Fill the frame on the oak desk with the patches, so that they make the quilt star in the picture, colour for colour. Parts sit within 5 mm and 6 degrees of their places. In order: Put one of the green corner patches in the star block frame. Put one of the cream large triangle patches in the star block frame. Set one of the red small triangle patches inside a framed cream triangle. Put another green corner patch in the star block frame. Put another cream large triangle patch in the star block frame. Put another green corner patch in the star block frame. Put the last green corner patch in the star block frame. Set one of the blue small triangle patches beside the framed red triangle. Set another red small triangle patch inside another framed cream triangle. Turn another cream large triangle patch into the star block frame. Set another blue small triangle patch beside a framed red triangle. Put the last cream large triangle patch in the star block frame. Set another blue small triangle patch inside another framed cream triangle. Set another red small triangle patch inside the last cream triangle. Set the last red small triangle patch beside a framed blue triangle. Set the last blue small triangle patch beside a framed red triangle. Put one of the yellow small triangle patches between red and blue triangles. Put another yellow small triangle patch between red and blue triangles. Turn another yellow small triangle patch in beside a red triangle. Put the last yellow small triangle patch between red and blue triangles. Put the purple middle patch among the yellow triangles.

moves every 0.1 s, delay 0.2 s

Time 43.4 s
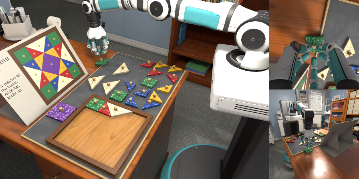C539 R457652529509600495530493405028t500478646i521493647m513518646r487517647l480493647e533569474

hold
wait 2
R502499497
hold
R502498498
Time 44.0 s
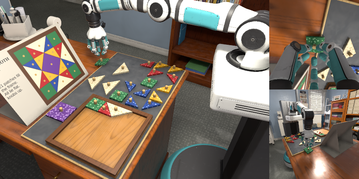C539 R457653529509600496530493405028t500478646i521493647m513518646r487517647l480493647e533571474

hold
hold
R502509499
R502518499t500501500i498501500m499499500r501498500l502500500
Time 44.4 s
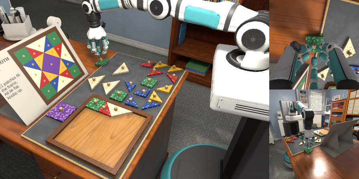C539 R457652529509600496530493405028t500478646i521493647m513518646r487517647l480493647e533568473

R503521499t500504500i495502500m497496500r503495500l505502500
R503517499
R503511499t500504500i494502500m497496500r504495500l505502500
R502505499t500504501i494501500m497496500r504495500l505502500
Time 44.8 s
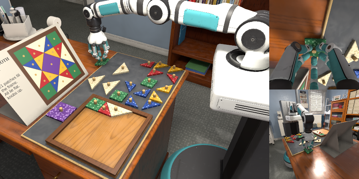C539 R458660529509600495530493405023t500480646i518494647m512516647r489515647l482494647e533573474

Rt500504501i494501500m497496500r504495500l505501500
Rt500505500i494502499m497496500r504495499l506502500
Rt500506499i499501499m497496500r501499499l501500499
Rt500502500m497495500
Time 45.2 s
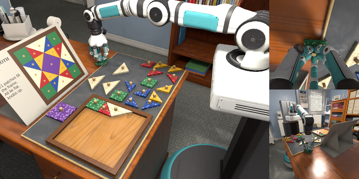C539 R458662529509600496530493405013t500485647i513496648m509512647r492511648l486496647e533575474

R501498499t500505497i490503495m496494496r506492495l509503495
R501492499t500510494i483505491m492489491r511485490l516505491
R501484498t500514491i479506487m489485486r514481486l521507487
R501470494r512482487l520506488
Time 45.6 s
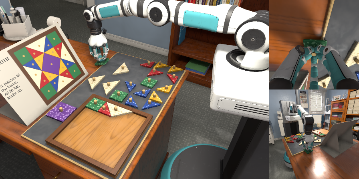C539 R458662529509600495530493405010t500486647i512496647m507510648r493510647l487496647e533575474

R500461487r512483487l519506488
R498468473501500501500
R497481460501501502500m489486489
R496490452501501502500
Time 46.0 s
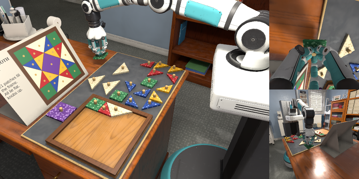C539 R457649525508600496530494405008t500487647i512496647m507509646r494509647l488496647e533561472

R496495448502501502500
R495498446502502502500
R495498446501502502500
R495499447501501502500
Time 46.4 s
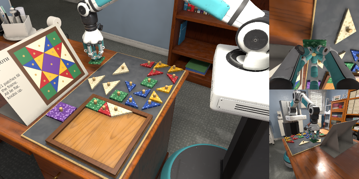C539 R455646503505600499528498404008t500487647i512496647m507509646r494509647l488496647e533541462

R495499447501501502500
R495499447501502502500
R495499447501502503500
R495499446501501503500
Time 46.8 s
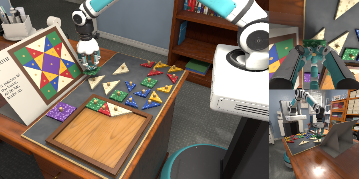C539 R452646479502600501526501403008t500487647i512496647m507509646r494509647l488497647e533531450

R495499446501501502500
R495499447501502502500r511482487l519505488
R495499448501502503500
R495498447501501503500
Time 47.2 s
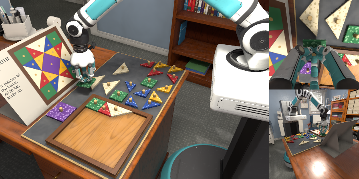C539 R449646452498600504523504403008t500487647i512496647m507509646r494509647l488497647e533525435

R496499447501501502500
R495499447501502503500
R495499447501502503500
R495498447501501502500
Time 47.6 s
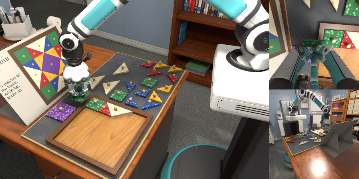C539 R446646431494600506521507402008t500487647i512496647m507509646r494509647l488496647e533523426

R495499448501501502500
R495499448501502503500
R495500448500502503500
R496505455500501503500
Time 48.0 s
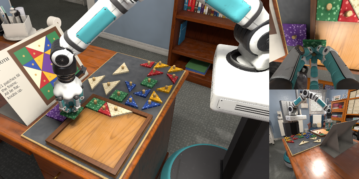C539 R443646407491599508518510402008t500487647i512496647m507509646r494509647l488496647e532524414

R498513466
R499515480500500501500
R500512493
R501506500
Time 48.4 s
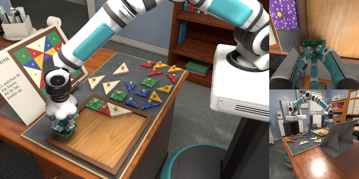C539 R441650389488599509516511402008t500487647i512496647m507509646r494509647l488496647e531529404

R501502501i480505487m490486489r510482487
hold
hold
hold
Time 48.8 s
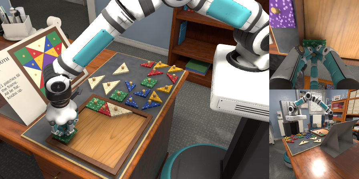C539 R441653388488599509516511402008t500487647i512496647m507509646r494509647l488496647e530532403

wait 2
R501498502
hold
Rt500514492l519504489
R501499501
hold
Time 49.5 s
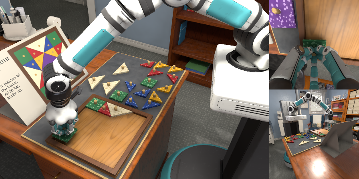C539 R441653389487599509516511402008t500487647i512496647m507509646r493509647l488496647e530531403

R501499501500501500500
R501499501499501498500
R501499500498502497500
R500500501497502496500
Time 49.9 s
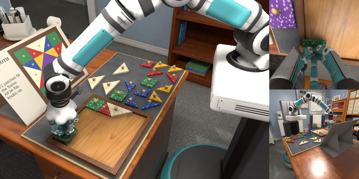C539 R441653389488599509516511402008t500487647i512496647m507509646r493509647l488496647e529532403

R500502501497502497500
R501504501
R502505500
R501506500500500500500
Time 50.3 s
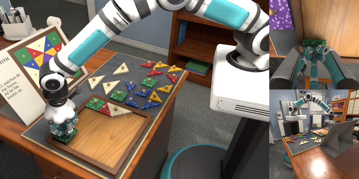C539 R440654389493600506513507401008t500487647i512496647m507509646r493509647l488496647e528534404

R500506500t500509495i486503493m493491494r506488493l513503493
R500504500t500502499i497501499m498498499r502497499l503501499
R500501500t500499500i501500500m500501500r500501500l499500500
R500500500
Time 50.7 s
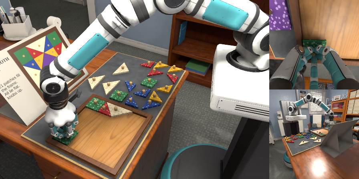C539 R440657389493600506513507401009t500487647i512496647m507509646r493509647l488496647e527536404

Rt500499499i500500499m500500499r499500499l499500499
Ri501500499m501501499r499500499
Rt500497499i503499499m502503499r498503499l497499499
Rt500495500i505498500m503504500r497504500l496498500
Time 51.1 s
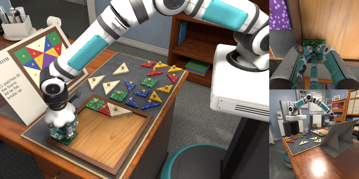C539 R440658389493600506513507401012t500484647i514496648m508511646r492511647l486496647e526537404

Rt500497500i504499500m502503500r498503500
R501496501i503499500r498503500
R501490501t500497500i504499500m503504501r497504500l496499500
R503483505
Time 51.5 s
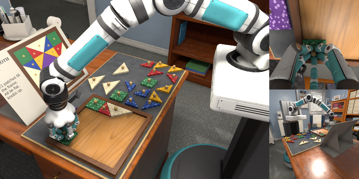C539 R440658389493600506513507401020t500481647i518494647m510514646r490514647l483494647e526537404

R509479518500499499500t500498500r498503500
R515480533500498499500
R519488544499497499500
R521496549499497499500
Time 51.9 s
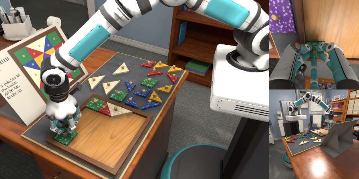C539 R442651394494600506515507401027t500478646i521494647m513517647r487517647l479493647e529532406

R522499551500497499500
R522499551500497499500
R522499551500497499500
R522499551499498499500
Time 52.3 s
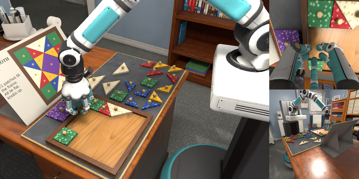C539 R451649415495600505519505402028t500478647i521493647m513518647r487518647l479493647e533523416

R522498551499498499500
R522498551500497499500
R522499551500497499500
R522499551500498499500
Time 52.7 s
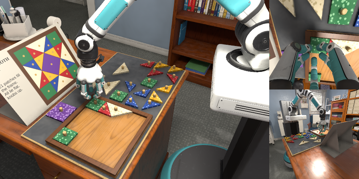C539 R461649438496600503523504403028t500478647i521493647m513518647r487518647l479493647e537517427

R522499551500498499500
R522499551500497499500
R522499551500497499500
R522499550500497499500
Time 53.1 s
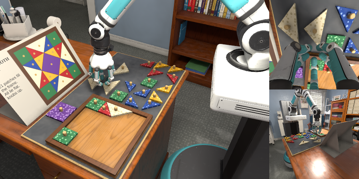C539 R470649461497600502527503404028t500478647i521493647m513518647r487518647l479493647e541514438

R522499550500497499500
R522499551500498499500
R522499551500498499500
R521499548500497499500
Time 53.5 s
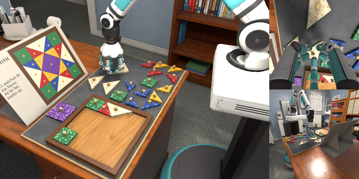C539 R480649483498600501531502405028t500478647i521493647m513518647r487518647l479493647e546514449

R518500541500497499500
R514502533
R509504520500499499500
R505505509
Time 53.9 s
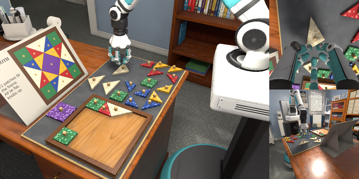C539 R488649503500600500535500406028t500478647i521493647m513518647r487518647l479493647e549516459

R502503502
R501501500
hold
hold
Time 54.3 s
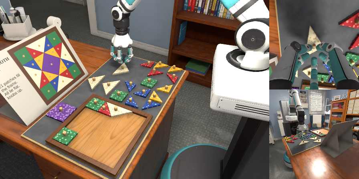C539 R490651507500600500536500407028t500478647i521493647m513518647r487518647l479493647e550518463

hold
hold
R501499499
hold
R500499499
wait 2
R501509500
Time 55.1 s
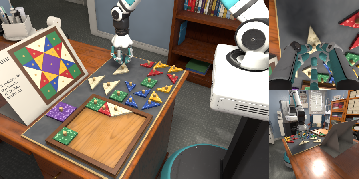C539 R490651507500600500536500407028t500478647i521493647m513518647r487518647l479493647e549518463

R501518500t500502500i497501500m499498500r501498500l502501500
R501521500t500505500i494502500m497496500r503496500l505502500
R501518500
R501511499t500505500i494502500m497495500r503496500l506502500
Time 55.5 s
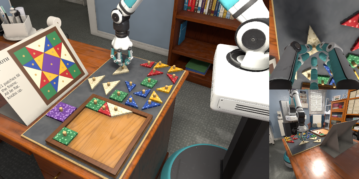C539 R490656506501600500536500407027t500478646i521494647m513517647r487518647l479493647e548521464

R501504500t500505500i494502500m496495500r503495500l506502500
R501501500t500505500i494502500m496495500r503496500l506502500
Rt500505500i494502499m496495499r504495499l506502499
Rt500505500i498500499m499499499r501499499l502500499
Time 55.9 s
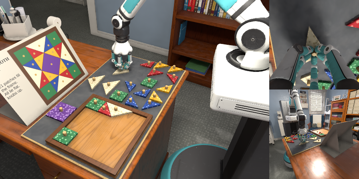C539 R490661507501600500536500407016t500484647i514496647m509513647r490513647l485495647e546524465

Rt500504497i491503495m495493495r505494496l508502495
R501499500t500509494i485505490m491487490r509488491l515505490
R501493500t500512491i479506486m487483487r512483487l520506487
R500484498i480506487m488484488
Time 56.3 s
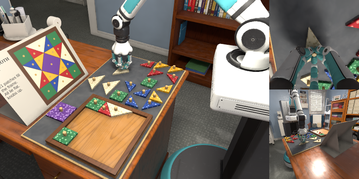C539 R490661507500600500536500407011t500488647i512497648m508511647r492511647l487496647e546524465

R498472492t500511493r511484488
R494465484i481506488l519507488
R489471471
R484482459
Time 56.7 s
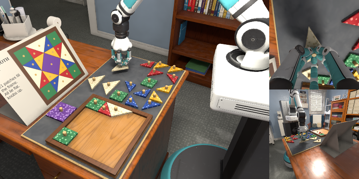C539 R489653504500600500536500407009t500488646i511497647m507510646r492510646l488496647e548520463

R482491453
R481496452
R481499451
R481500451
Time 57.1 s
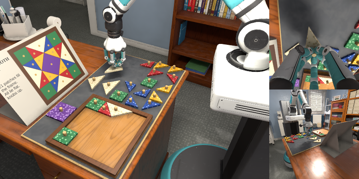C539 R481646486500600501536500407009t500488646i511497647m507510646r492510646l488496647e548514453

R481499452
R481499452
R481499452499501501500
R482499452
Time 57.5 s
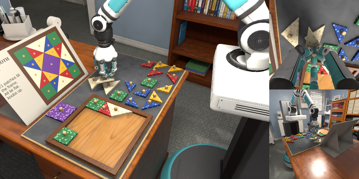C539 R472646464501600501536500407009t500488646i511497647m507510646r492510646l488496647e544513443

R481499452
R481499452
R482499452
R482499453
